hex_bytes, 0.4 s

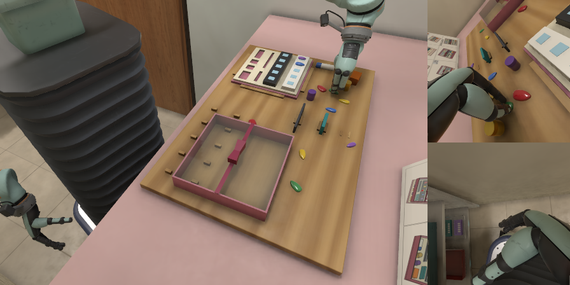R -427 704 312, 88 47 -3, -44 80 -41, 81, tips 13 -10 103, 18 89 104, 3 90 105. L 301 426 572, 1 100 5, 30 -5 95, 0, tips 12 -31 104, 13 -47 105, 5 -37 62. Base. Camera 1255, -2 74 67, 100 2 0

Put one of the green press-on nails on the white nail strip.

8008008008008008000008008008008008008008008008008498848108038175FDFFF8087F4805800800800800800800800800800
